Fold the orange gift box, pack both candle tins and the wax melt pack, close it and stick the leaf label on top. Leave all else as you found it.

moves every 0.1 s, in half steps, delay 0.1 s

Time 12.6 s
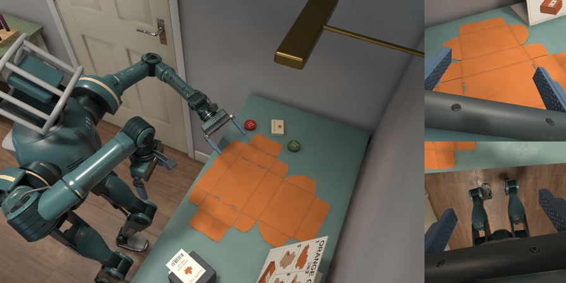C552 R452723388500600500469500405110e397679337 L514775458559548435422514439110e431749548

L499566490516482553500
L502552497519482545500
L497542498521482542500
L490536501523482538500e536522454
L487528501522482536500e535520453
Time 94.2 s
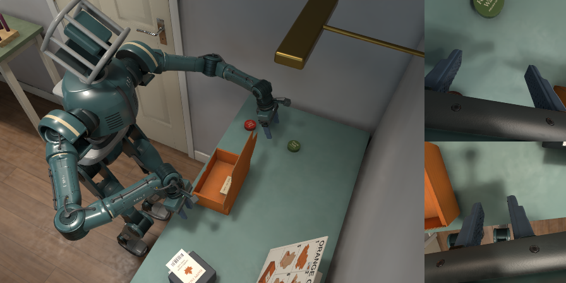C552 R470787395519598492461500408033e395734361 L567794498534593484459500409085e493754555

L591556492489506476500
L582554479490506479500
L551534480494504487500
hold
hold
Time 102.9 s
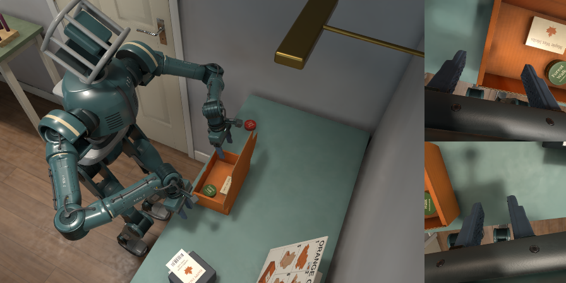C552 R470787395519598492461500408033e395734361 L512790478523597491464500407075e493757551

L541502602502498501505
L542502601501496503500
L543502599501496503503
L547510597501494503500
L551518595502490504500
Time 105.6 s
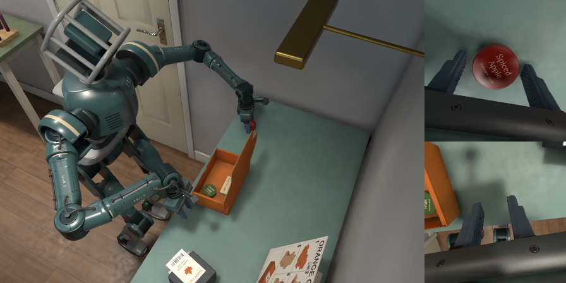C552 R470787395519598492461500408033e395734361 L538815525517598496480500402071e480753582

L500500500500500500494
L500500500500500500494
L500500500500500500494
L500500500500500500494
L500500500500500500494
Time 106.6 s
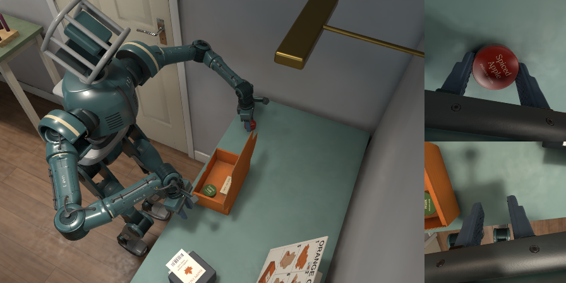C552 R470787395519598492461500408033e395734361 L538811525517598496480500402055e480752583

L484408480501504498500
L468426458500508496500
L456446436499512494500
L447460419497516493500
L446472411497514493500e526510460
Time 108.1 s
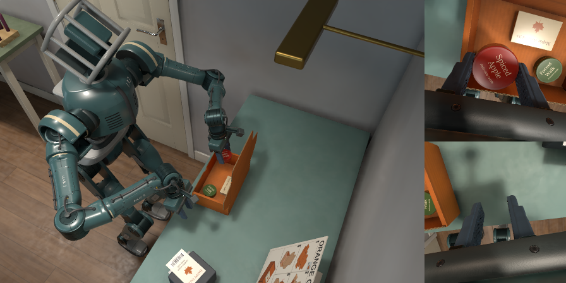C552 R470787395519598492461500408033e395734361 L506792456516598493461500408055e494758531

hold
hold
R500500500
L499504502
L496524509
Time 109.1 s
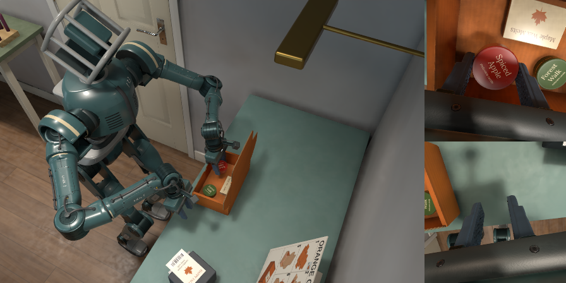C552 R470787395519598492461500408033e395734361 L503809458516598493461500408055e491765534

L495538504
L499530502e497506505
L500518500
L500506500500500500512
hold
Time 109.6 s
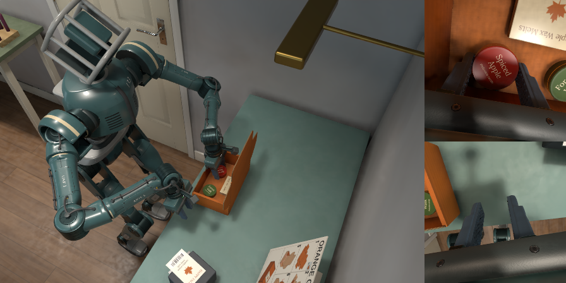C552 R470787395519598492461500408033e395734361 L503815458516598493461500408060e490767535

hold
hold
hold
hold
R517482504499478497500 L501470498
R531466508502456494500 L501438498
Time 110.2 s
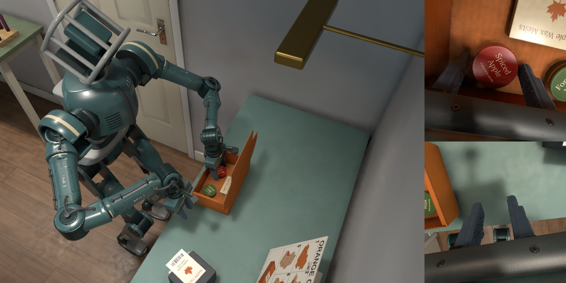C552 R472784396521598494472500404033e396734361 L503810458516598493461500408067e490767535

R536460511502448494500 L504414498
R534460510502450494503 L508404495500502500500
R537458509502450494500 L515410503498514499500
R534460510502448494500 L523424512497528498497
R533462512502448494500 L533440523497542498500
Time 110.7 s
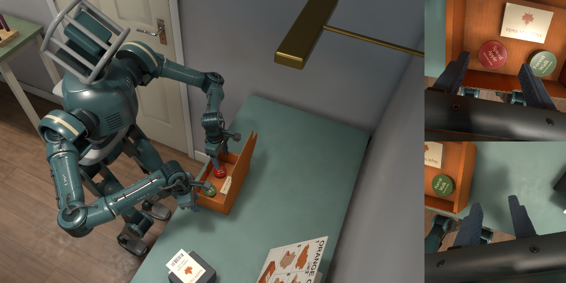C552 R481775398525597507515503401036e400731362 L506789458516598490451499413064e495757535

R534462510502448494500e524486511 L537450528494550498495
R534460510502448494500e527484513 L539456532494554498500
R534460510500448493503e531488515 L538456534494554498496
R535468508500450493500e535492520 L536456533494554498500e503486525
R536474507502450494500 L537454531493554496495e502476537
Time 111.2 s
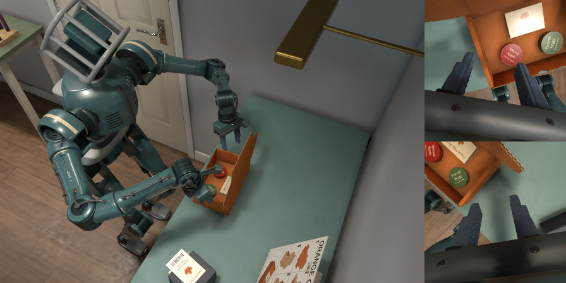C552 R490765401523595521560503420039e408728366 L516775467509597477416495447055e496750546

R539482502500448496500 L538454534493554496500
R543490499502448494500 L537452535494554498496
R545502496502448494500 L536456533494554498500
R544508495500452493500 L537458528495554497495
R528504497499470494500 L540466516495554497500
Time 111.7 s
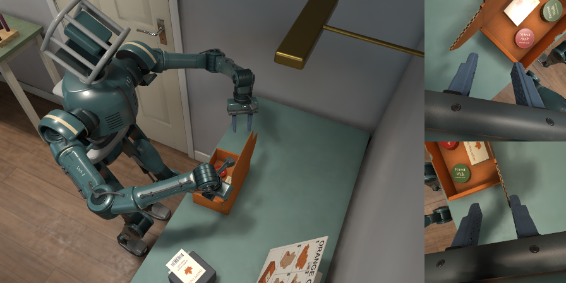C552 R502763401514593533590501457039e421728376 L526763476498595469400496495041e497743553

L542478501494556498500
L546492480494556498500
L548502469495550497500
L531506477498532496500
L510502492499512497497
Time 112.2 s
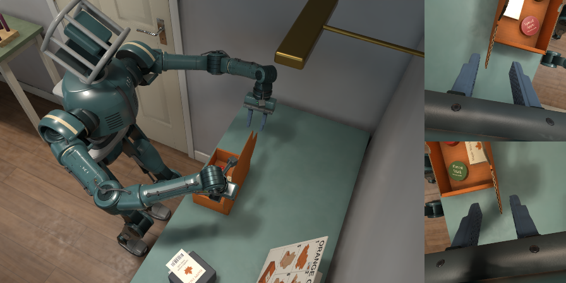C552 R503763400514593533592500461039e422727377 L537760472485593468408498539041e499738540

hold
R500500500
hold
L500502500
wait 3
R503530509 L496528488
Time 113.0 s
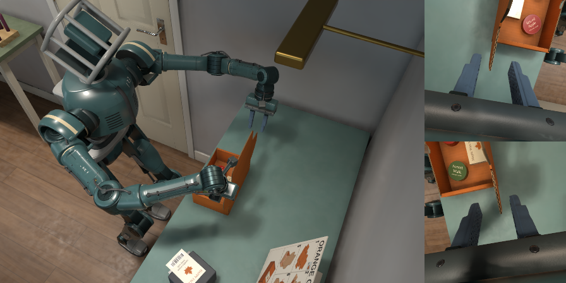C552 R503763400514593533592500461039e422727377 L537760472485593468408499539038e499738540

R510556518500500500493 L489554476499498502494
R511562519 L490560475
R508548517500500500462 L493548481500500500462
R502528511e503506502 L495528490
hold
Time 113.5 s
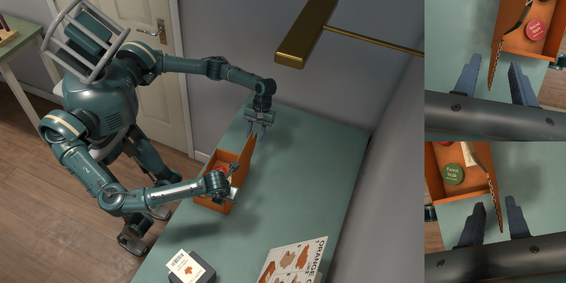C552 R505775405513593533592501461019e423733378 L535773467485593468408498539038e498745539

hold
hold
hold
hold
hold
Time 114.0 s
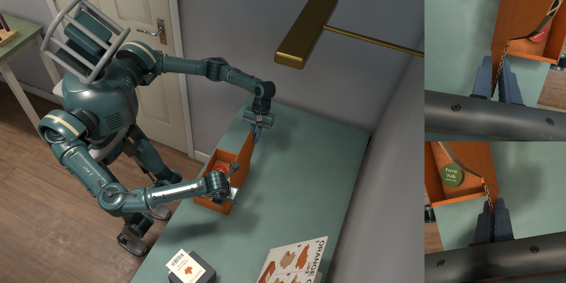C552 R505776405513593533592501461002e423733378 L535773467485593468408499539003e498745539

R498500499500502500500 L497500501500498500500
R493498503499518497500 L493500503498482499500
R490498505500536496500 L488500504498464496500
R488498507499542494500 L485500505496456495500e494508543
R487498509500544493500 L483500504496456495500
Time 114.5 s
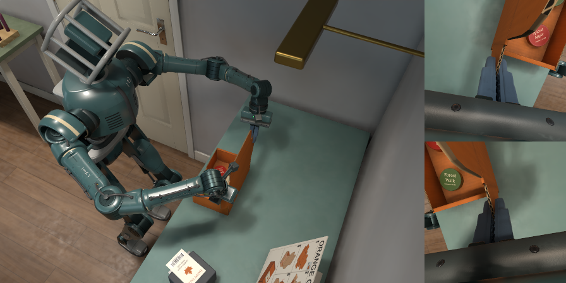C552 R503775406522593528582498442002e418734374 L533773467496593464402502518002e497747546

R487500509502544494500 L485502502495456497500
R489500510503544495500 L485502502497456498500
R491500511503544495500 L486502500495456497500
R490500512503544495500 L486502500495456497500
R490500512503544495500 L485502497495456497500
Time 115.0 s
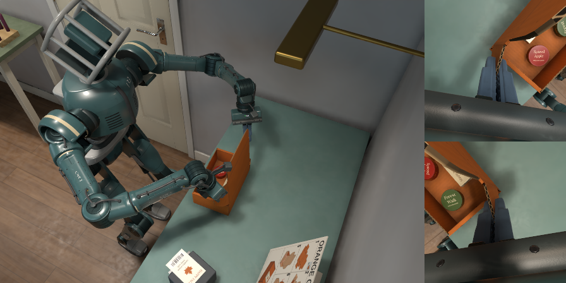C552 R500776408537592515551493414002e411734369 L529773468515591462403506477002e495750553

R490500512503544495500e490494494 L485502497495456497500
R491502513504544493500e497494498 L486504496492456497500
R494502513504544493500e502498501 L488504497492456497500
R496504514506542494500e510502506 L489504495492456497500
R496502514506542494500e512502508 L489502495492456497500
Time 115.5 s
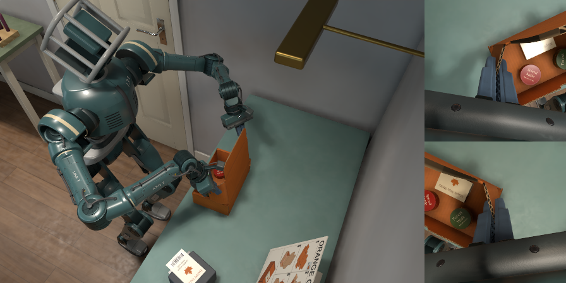C552 R498776411546589501515493401002e411734368 L526774467531589466419507442002e494752553

R495502516506544494500e513502509 L487502494492456497500
R495502516506544494500 L488502492491456496500
R497504515508542495500 L491502492489458498500
R497504515509542494500 L491502492489458498500
R495508516508540488500 L487504494487460491500
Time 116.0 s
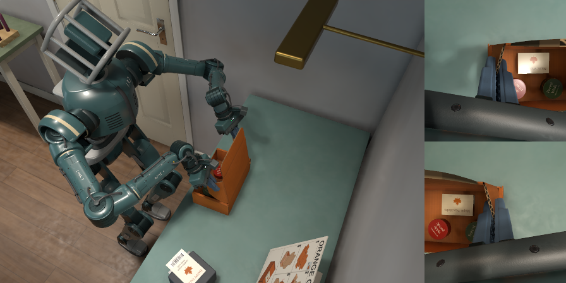C552 R497777414550585482470497405002e416735372 L522774466546586477453502412002e494755547

R489512517504536483500 L482508495485464486500
R482516517499526476500 L478512500482474476500
R476522515494516468500 L475518503479482470500
R472528513490508463500e486530496 L472522506480492464500e481528530
R472530513486502463500 L473524509483500460500e478526538
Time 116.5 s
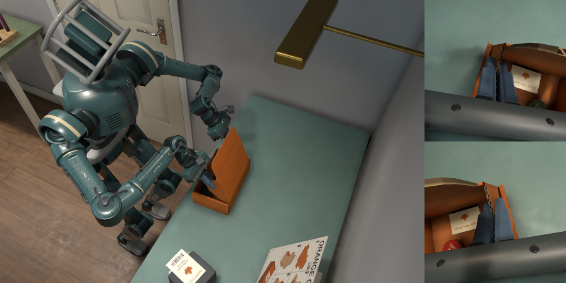C552 R493780417563570467450504413002e416741373 L517778466566571477473495404002e491763549

R474534512483496463500 L476528511484504459500e472530539
R475536510480494464500 L479530510486504458500e473530538
R478538508480492464500 L481530507486506458500
R481540507479492465500 L484532506489506457500
R482542505477494466500 L487534506489504457500
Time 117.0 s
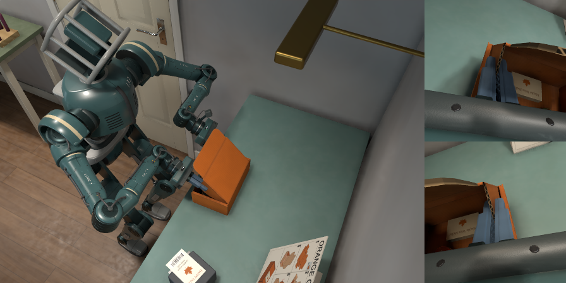C552 R486788420586531460456505410003e413753374 L511787469588532466466494406002e483771559

R485540505480494468500e498540518 L490532505490504460500
R490528505489494481500 L493520503495502475500
R495514504496496495513 L500506500498502492513
R498508503501498503500 L503498499500500500500
R500504500
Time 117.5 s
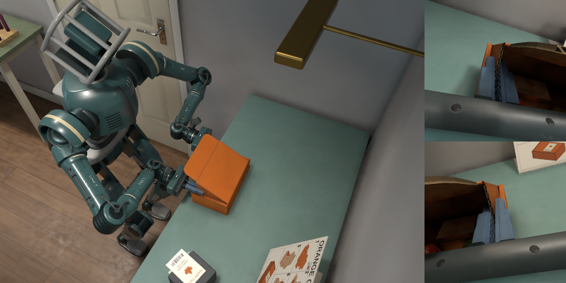C552 R484794421591513460459503409012e413759377 L509791470592513462462497407013e479775561

hold
R498500499 L497500501
R484498506 L485498505
R471496512 L471496512
R464496515 L466494516
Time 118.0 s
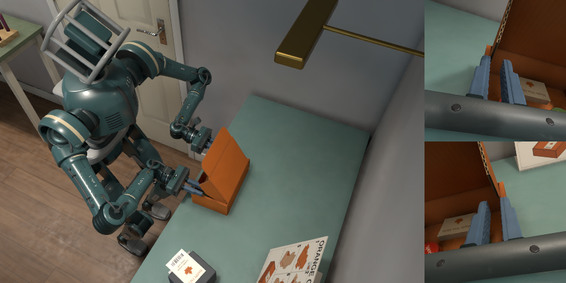C552 R482794422591514460459503409015e412759376 L507791471592513463463497407015e478775562

R467496514e499506502 L467494514e497502505
R480498509 L479496510
R493498503
hold
hold
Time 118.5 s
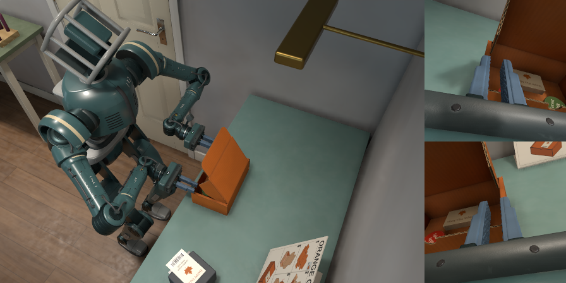C552 R476793424591514460459503409015e411760377 L501790474592513463463497407015e478776563

R504492517491488518500 L515510521520506510500
R506484535479476536503 L529518544540512523503
R506478542475472543500e526440493 L535518553547514527500
R505480541476472544504e530434498 L536516547545516526504
R504480538476474544500 L541514533546520525500
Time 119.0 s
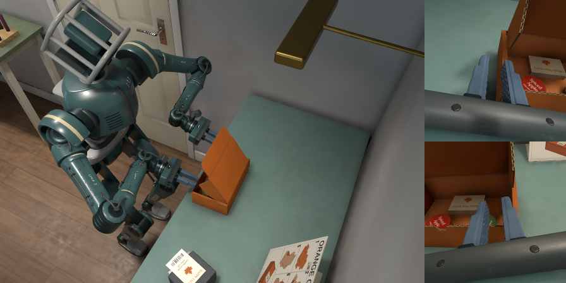C552 R477789431590533472477481405022e416749375 L507793483585538463454515412022e481761575

R501480539476474544503 L545510519546522525506
R501482539476472544500 L551506506544524524500
R501480539476472544504 L554500497543528523508
R501478536477472543500e529432521 L555498492543530523500
R501476536479470541503 L555498488541530521508
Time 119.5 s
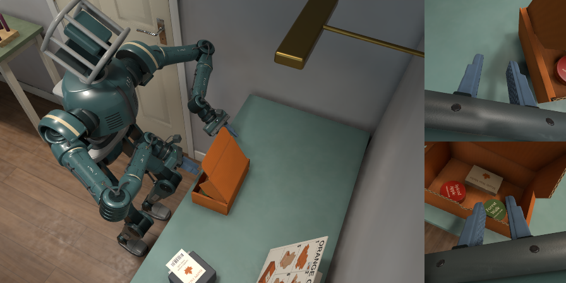C552 R478784441576563483515458411029e424732379 L521794486565569468432534436036e486747576

R503466535482466531500 L555498485541532521500
R508454536487460520503 L552500481539534520507
R515440536492454509500 L548506474533538519500
R521430535497450498503 L545512467528542520506
R521424535503446492500 L541516458521544518500e527488432
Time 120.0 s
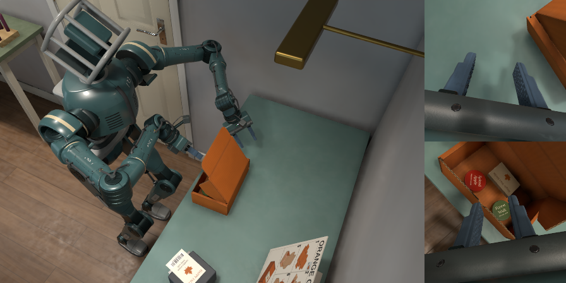C552 R481770452565576502557453433038e424718380 L536794479538590478408533478057e494742562

R522422533504444491503 L540522449519548519503
R522420533505444489500e467472477 L539524447517550518500
R528426534505448489503 L538524448515550517504
R552444538503464492500 L533524448514546516500
R571468538500480496500 L526522445512542515503
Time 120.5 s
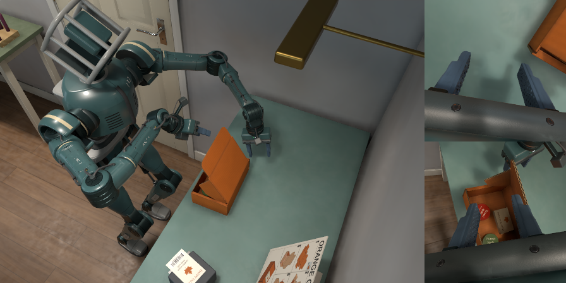C552 R490751461562570535578450463044e419712377 L546800464511597481405516525064e499742536

R550486525 L502516442509530513500
L476508437506516509500
R498500499 L459502434504506505500
L457502437502500504500
L473504461502500504500
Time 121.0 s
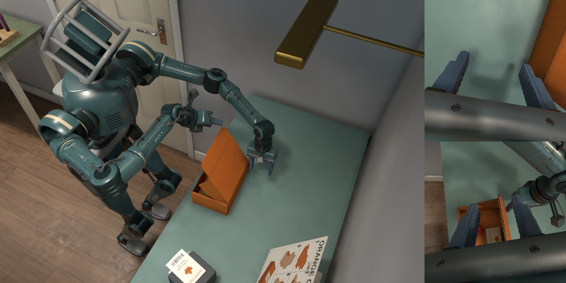C552 R496749465561570537579449466044e423712380 L541803448500599484409507540067e496743515

hold
hold
hold
R512518493 L494500501
R524534489499500497491 L491500503
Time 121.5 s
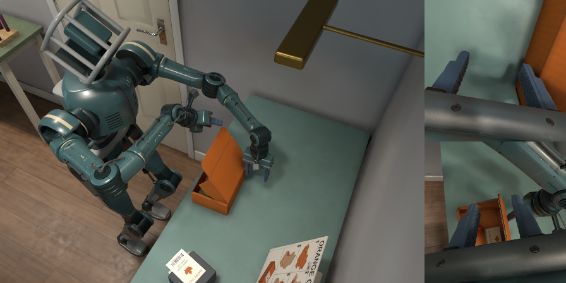C552 R497749465561570537579449466044e423713380 L539803445499599485409505540067e495743513

R526540488 L493500503
R520536491498500499462
R512522493
hold
R500500500
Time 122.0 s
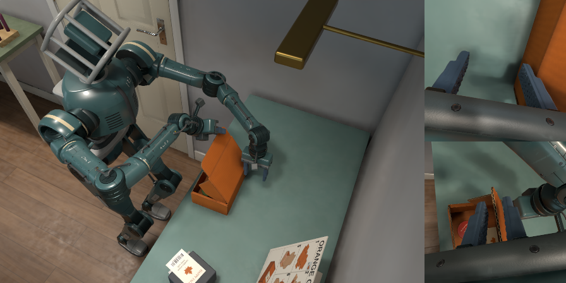C552 R502758462562569537578448466013e424717380 L538803446499599485409505540067e496743515

hold
hold
R499500502499500497500
R493506503494500484500
R487514506486500470500
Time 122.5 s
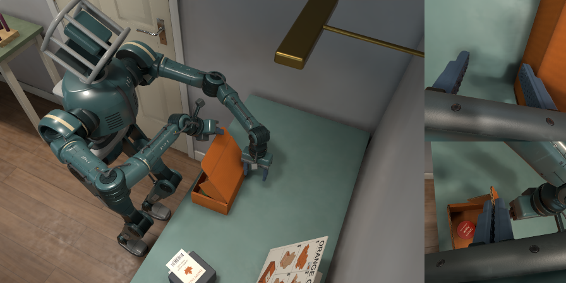C552 R501758462564568536577446467002e424718380 L538803446499599485409505540067e496743515

R483518508483500463500
R484520506484500461500e500532496
R487520506484500461500e502542497 L499502502
R491522503483500460500e506554502
R492524502483500460500 L499502502
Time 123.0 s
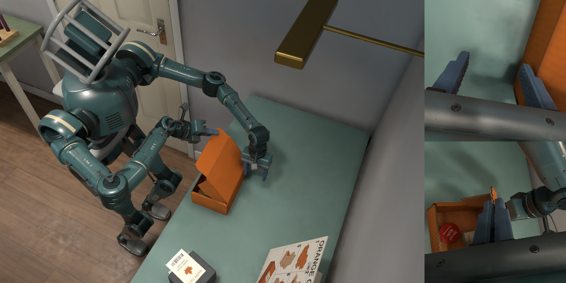C552 R497762464584547528554419477002e425727380 L537803446499599485409505540067e496743515

R492524502483500460500 L496502502500500500496
R494526501484502461500 L496502502
R497526501483502463500 L495502504500500500492
R498526499483502463500e501548513 L495502504
R498526499482500462500 L493502503500500500496
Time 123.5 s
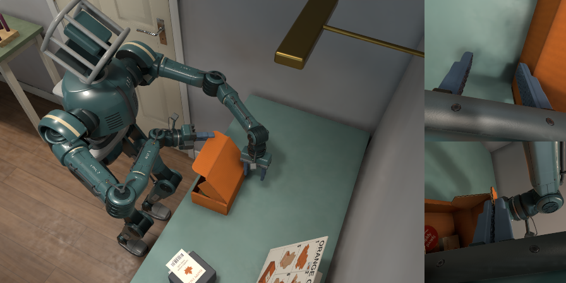C552 R494767466596518523520402491002e425743382 L537803446499599485409506540058e496743516

R498528499482502462500 L493502503
R499528497483502463500 L493502503500500500495
R502526497483502463500e499538516 L492502505
R504526498483502463500e503532518 L492502505500500500488
R505528496483502463500e503530521 L491502503e505494508
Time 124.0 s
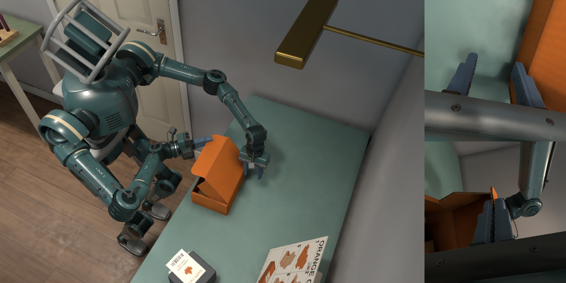C552 R493772466596485523483402506002e425754386 L535803447500599485409506540043e497743519

R504526498484502466500 L493502503
R502516497490502479500
hold
hold
R509512494506502516500 L489502502
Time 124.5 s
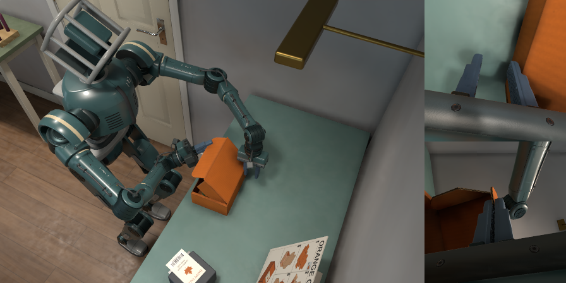C552 R493776466591468525464408515002e425758389 L534803447500599485409506540035e497743520

R515520491514504533513 L482502505501500503487
R516530489519506545500e497492491 L478504505501500503500
R512528493520506543514e500490493 L483506504500500500485
R506524494518508542500 L485506505
R505522496517510544505 L491504503498500499496
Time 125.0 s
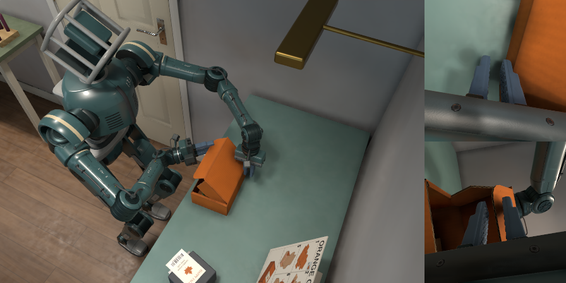C552 R495780465598493519492400503025e424757387 L531803448500599485409506541008e498743523

R504520498517510544500 L492504502498500499500
R501518498518510542500 L494504501498500496495
R500518500517510544500e511480502 L497502501497500491500
R500518500515510543505e514476504 L500500500494500487500
R493522503515508543500e511482505 L498500499491500485500
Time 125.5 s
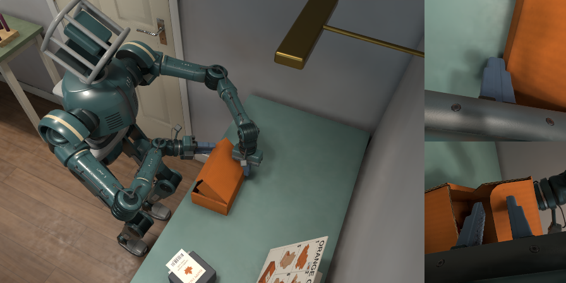C552 R494785465595529512530406486034e426753387 L530803449504598483409511541000e498743526

R491528503515508543508 L501502498490500479500
R487536506512508544500 L503500499486498470500
R486544507510508540505 L504500498482498462500
R486552507509504527500 L502498497479500458500
R486550507505502515500 L502498497478500457500
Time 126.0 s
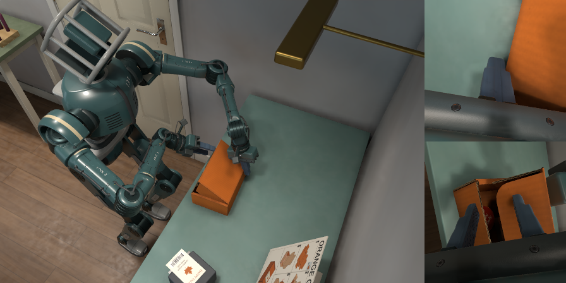C552 R489795468579560512561426473048e428754389 L531801448533590471417542537000e498744536

R491532503 L499500497485500471500
R500512500501500503500
hold
hold
R488494504 L500504500494498491500
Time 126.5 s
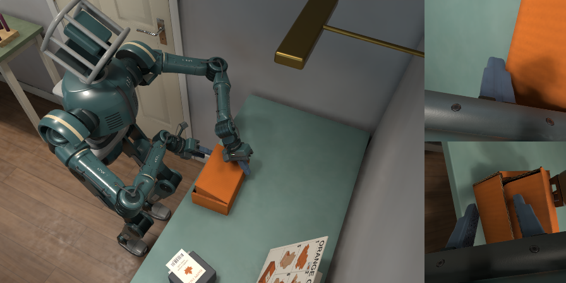C552 R487799468577563512563428472047e427756389 L531801448543584466423554535000e498745540

R470486509500500500497e503494502 L500502500491496485500
R461478501 L502502501490496479500
R459474486500500500491 L503500499490498479500
R459474471 L501500498490500479500
R462476464500500500495 L501500498490500479500e496512509
